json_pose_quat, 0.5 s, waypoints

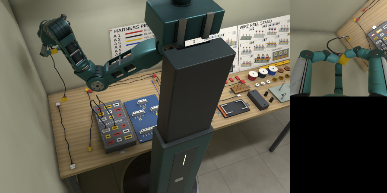R 359 415 1233, 39 12 -91, -88 -25 -41, 23, tips 0 -10 129, 21 12 138, -22 12 138. Base. Camera -611 385 1924, 61 -26 -75, -37 -93 2
{"arm": {"position": [0.359, 0.415, 1.233], "rotation": [0.169, -0.782, 0.587, -0.124], "gripper": 0.023, "thumb": [0.000, -0.010, 0.129], "index": [0.021, 0.012, 0.138], "middle": [-0.022, 0.012, 0.138]}, "base": [0.000, 0.000, 0.000]}

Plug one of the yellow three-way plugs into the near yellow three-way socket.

{"arm": {"position": [0.359, 0.415, 1.232], "gripper": 0.008, "thumb": [0.000, -0.009, 0.129], "index": [-0.001, -0.001, 0.121], "middle": [0.000, -0.001, 0.121]}}
